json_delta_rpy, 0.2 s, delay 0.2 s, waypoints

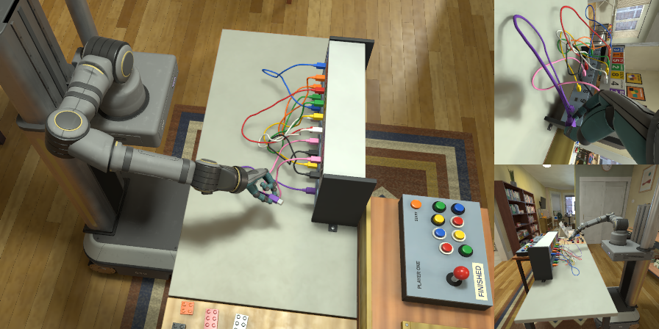R 487 -233 134, 62 -31 -73, 44 90 -1, 4, tips 13 27 104, 13 50 105, 6 38 53. Base. Camera 491 -824 1262, -6 51 -86, 99 12 0

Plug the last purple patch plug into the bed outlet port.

{"arm": {"position": {"x": -5.6, "y": 93.0, "z": 48.7}, "rotation": {"roll": 0.7, "pitch": 0.4, "yaw": 16.5}, "grip": 0.00, "thumb": {"thumb_x": 0.8, "thumb_y": 9.5, "thumb_z": -2.8}, "index": {"index_x": 1.0, "index_y": -8.3, "index_z": -3.0}, "middle": {"middle_x": 0.0, "middle_y": 0.0, "middle_z": -0.1}}}
